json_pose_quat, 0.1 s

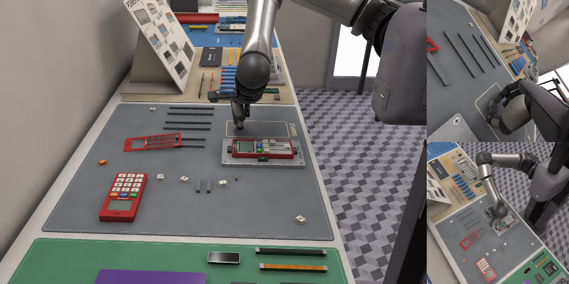R 409 -100 15, 0 1 -100, 15 -99 -1, 2, tips 15 28 90, 16 47 92, 6 36 58, -8 34 52. Base. Camera 417 764 473, 5 -86 -50, -100 -6 -1
{"arm": {"position": [0.409, -0.100, 0.015], "rotation": [0.006, -0.997, -0.078, 0.000], "gripper": 0.002, "thumb": [0.015, 0.028, 0.090], "index": [0.016, 0.047, 0.092], "middle": [0.006, 0.036, 0.058], "ring": [-0.008, 0.034, 0.052]}, "base": [0.000, 0.000, 0.000]}

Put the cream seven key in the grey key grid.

{"arm": {"position": [0.396, -0.085, 0.040], "rotation": [0.017, -0.998, 0.066, 0.010], "gripper": 0.000, "thumb": [0.016, 0.032, 0.089], "index": [0.016, 0.044, 0.091], "ring": [-0.008, 0.035, 0.050]}}
